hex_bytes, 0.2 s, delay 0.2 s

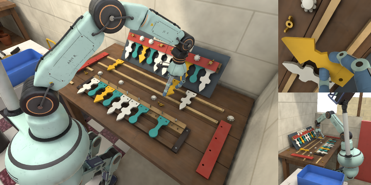R 174 601 637, -4 100 -6, 60 8 80, 71, tips 0 -95 140, 16 8 148, -16 8 149. Base. Camera 676, -1 71 70, 100 2 0

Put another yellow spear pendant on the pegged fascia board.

8005B58287F980C8009B6800800800800800800800800800800800800
